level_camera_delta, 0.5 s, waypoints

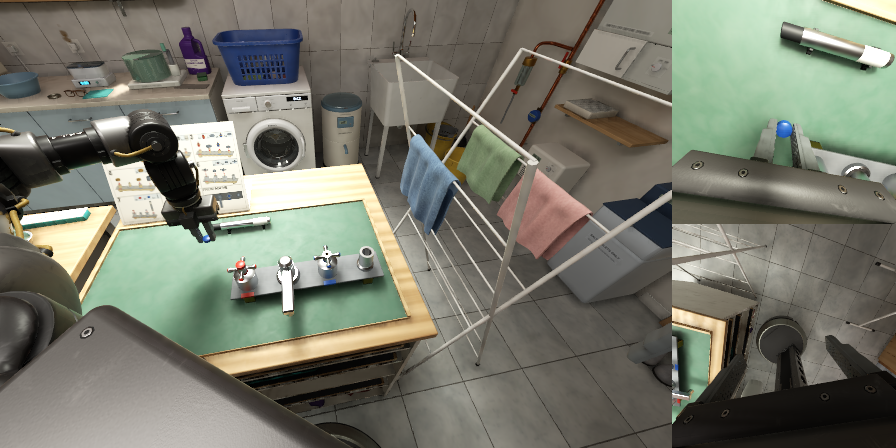R 393 321 57, 0 100 0, 64 0 -77, 110. L -344 523 457, 0 100 0, 98 0 20, 20. Base. Camera 647, 0 72 69, 100 0 0

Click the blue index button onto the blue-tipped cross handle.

R500500500500500500500 L695467485500500500480
